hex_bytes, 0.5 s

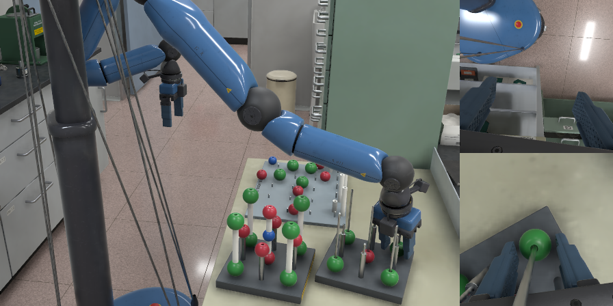R 389 713 1064, 19 96 21, 73 0 -69, 47. L -186 613 1666, 0 100 0, 27 0 96, 94. Base. Camera 761, 0 41 91, 100 0 0

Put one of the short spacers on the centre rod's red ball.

8F67F44F98008008007FA800800800800800800000800800800
